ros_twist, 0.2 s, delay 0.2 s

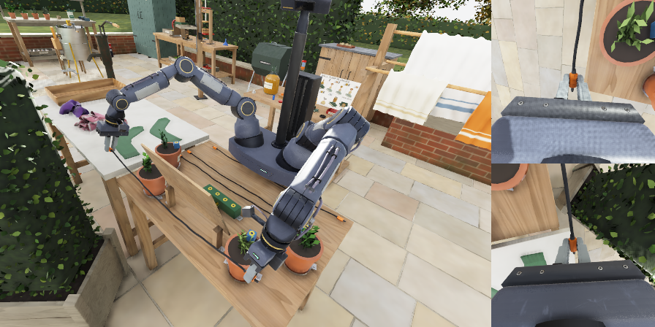R 658 -434 200, 31 -14 -94, 95 1 31, 14. L 653 378 201, 31 -14 -94, -95 -1 -31, 14. Base. Camera 929 543 759, -64 -51 -57, -67 74 8

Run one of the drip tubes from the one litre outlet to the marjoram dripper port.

right_twist: {linear: {x: 0.009, y: -0.001, z: 0.237}, angular: {x: -0.02, y: -0.26, z: 0.00}}
right_gripper: {position: 0.000}
left_twist: {linear: {x: 0.008, y: 0.001, z: 0.237}, angular: {x: -0.01, y: -0.25, z: 0.01}}
left_gripper: {position: 0.000}
cmd_vel: {linear: {x: 0.000, y: 0.000}, angular: {z: 0.00}}
